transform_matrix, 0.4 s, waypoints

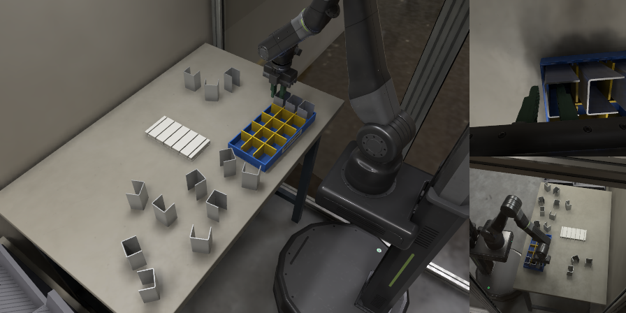R 467 -135 66, 0 0 -100, -100 6 0, 24. Base. Camera -22 839 960, 38 -54 -75, -82 -57 0
matrix: -0.062 -0.998 -0.002 0.467 -0.998 0.062 0.002 -0.135 -0.002 0.002 -1.000 0.066; gripper: 0.024
base: 0.000 0.000 0.000

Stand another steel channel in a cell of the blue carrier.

matrix: -0.018 -1.000 -0.003 0.465 -1.000 0.018 0.002 -0.126 -0.002 0.003 -1.000 0.100
